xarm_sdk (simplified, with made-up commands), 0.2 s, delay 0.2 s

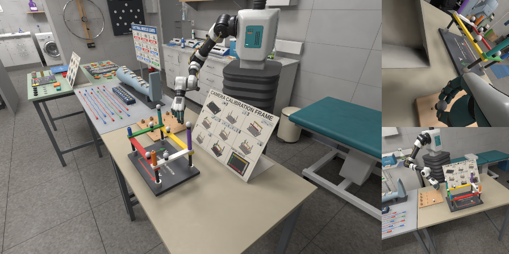R 310 -335 859, -1 0 -100, 97 25 -1, 17, tips 14 30 124, 24 61 125, 6 62 125, -10 40 58, -21 40 53. Base. Camera 1278 183 1466, -77 -37 -52, -41 91 -4
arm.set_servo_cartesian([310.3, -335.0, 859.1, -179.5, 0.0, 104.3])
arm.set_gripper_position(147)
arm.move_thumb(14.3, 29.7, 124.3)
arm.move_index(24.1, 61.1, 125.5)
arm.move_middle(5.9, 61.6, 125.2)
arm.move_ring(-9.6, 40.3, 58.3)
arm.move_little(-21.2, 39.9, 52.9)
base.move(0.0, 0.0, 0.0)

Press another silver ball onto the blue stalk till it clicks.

arm.set_servo_cartesian([371.8, -372.2, 902.3, -179.6, -0.2, 101.2])
arm.set_gripper_position(20)
arm.move_thumb(15.4, 34.1, 123.2)
arm.move_index(23.2, 58.1, 124.5)
arm.move_middle(5.9, 60.6, 124.2)
arm.move_ring(-9.7, 41.2, 59.8)
arm.move_little(-21.4, 40.6, 54.5)
base.move(-0.1, 0.0, 0.0)
